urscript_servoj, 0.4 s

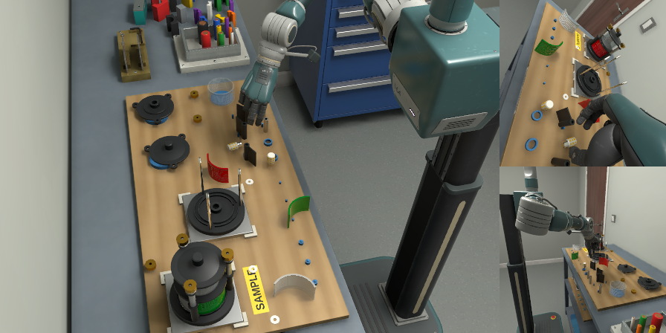R joints -25 86 6 136 72 -45 -17, 369 -226 143, 15 -15 -98, 49 87 -6, 34, tips 15 22 124, 23 72 125, 6 71 126, -10 40 66, -21 39 60. Torso joints 792. Base. Camera 626 814 1088, -15 -67 -73, -97 22 0
servoj([-0.4279, 1.5032, 0.1082, 2.3739, 1.2581, -0.7804, -0.3006])
rq_move(164)
set_thumb([0.015, 0.022, 0.124])
set_index([0.023, 0.072, 0.125])
set_middle([0.006, 0.071, 0.126])
set_ring([-0.010, 0.040, 0.066])
set_little([-0.021, 0.039, 0.060])
set_torso([0.792])
set_base([0.000, 0.000, 0.0000])

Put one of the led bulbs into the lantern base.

servoj([-0.1951, 1.1897, -0.0172, 2.3753, 1.2234, -1.0710, -0.4193])
set_middle([0.006, 0.072, 0.126])
set_base([0.000, 0.000, 0.0003])
